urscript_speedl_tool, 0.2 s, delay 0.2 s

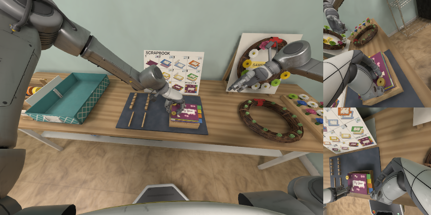R 347 334 429, -84 35 -43, 5 82 57, 5, tips 16 35 135, 17 66 135, 7 47 80, -11 44 71. L 66 455 379, -1 100 0, -100 -1 -2, 27, tips 15 -29 134, 25 -72 135, 7 -72 135, -11 -44 69. Base. Head -3 48. Camera 570, 0 75 67, 100 0 0

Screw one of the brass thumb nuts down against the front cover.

speedl(in_tool([0.000, 0.000, 0.000, 0.00, 0.00, 0.00]), a=5) # right
rq_move(242) # right
set_thumb([0.000, 0.000, 0.000]) # right
set_index([0.000, 0.000, 0.000]) # right
set_middle([0.000, 0.000, 0.000]) # right
set_ring([0.000, 0.000, 0.000]) # right
speedl(in_tool([-0.001, -0.005, -0.003, 0.00, 0.01, -2.04]), a=5) # left
rq_move(188) # left
set_thumb([0.000, 0.000, 0.000]) # left
set_index([0.000, 0.000, 0.000]) # left
set_middle([0.000, 0.000, 0.000]) # left
set_ring([0.000, 0.000, 0.000]) # left
set_base([0.000, 0.000, 0.00])
set_head([0.00, 0.00])
